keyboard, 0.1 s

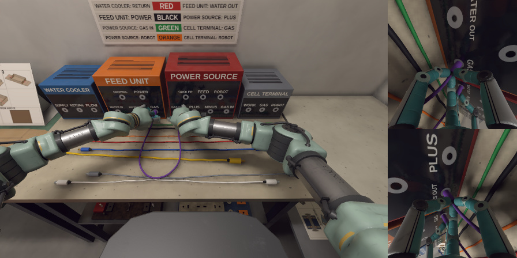R -72 472 564, -26 53 81, -35 73 -59, 7, tips 0 -12 144, 9 8 145, -7 7 145. L -182 472 565, 26 53 81, -36 -73 59, 7, tips 0 11 143, 9 -8 145, -7 -7 144. Base. Head 0 45. Camera 527, 0 70 71, 100 0 0

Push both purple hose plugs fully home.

R> s5 x2 L> s5 x4
